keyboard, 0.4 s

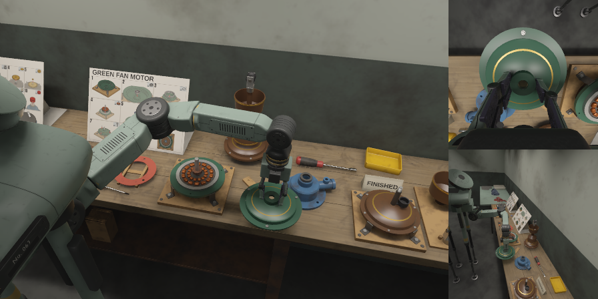R 153 804 726, -1 100 0, -98 -1 22, 46. Base. Camera 934, 0 65 76, 100 -1 0

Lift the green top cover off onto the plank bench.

> d1 f60 s1 x10
